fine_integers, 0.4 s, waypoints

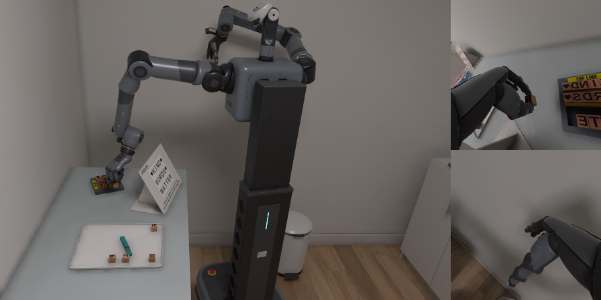R 498 85 551, 0 0 -100, 100 0 0, 96, tips 17 -13 122, 29 106 123, 6 107 125, -18 107 121. L 122 618 85, 1 0 -100, 63 -77 1, 7, tips 16 -30 123, 25 -62 125, 6 -45 64, -13 -42 56. Base. Camera -1386 692 959, 85 -32 -42, -32 -94 8
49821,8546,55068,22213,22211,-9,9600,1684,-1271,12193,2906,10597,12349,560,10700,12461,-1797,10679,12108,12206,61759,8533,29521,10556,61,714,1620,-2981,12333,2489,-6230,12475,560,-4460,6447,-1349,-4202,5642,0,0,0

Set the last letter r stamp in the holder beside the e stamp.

49796,8557,55075,22217,22216,-2,9600,1682,-1267,12195,2905,10594,12350,560,10697,12462,-1797,10676,12109,19169,60640,6652,30588,7058,59,0,1850,-3895,12123,2394,-5351,12163,560,-4461,6438,-1329,-4167,5709,9,6,-3
